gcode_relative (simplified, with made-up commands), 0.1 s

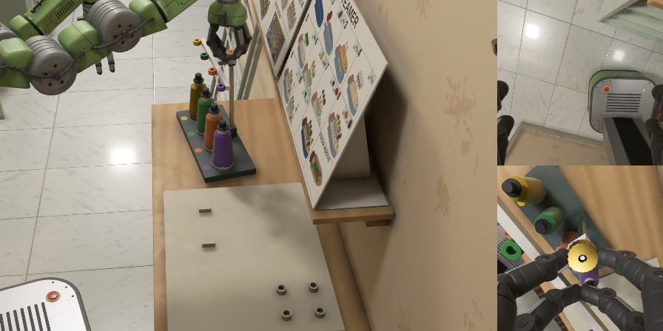R 682 -76 283, 0 0 -100, 79 -61 0, 20, tips 19 -15 146, 18 21 147, -18 5 142, -18 -5 142. L 427 310 127, 0 0 -100, 0 -100 0, 126, tips 18 74 147, 18 -74 147, -18 -74 147, -18 74 147. Base. Camera 123 -1537 1144, 31 73 -61, 92 -38 1

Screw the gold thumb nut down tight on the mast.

T1 G91 G1 X0.0 Y0.0 Z0.0 A0.3 B0.1 C-2.5 S4.9
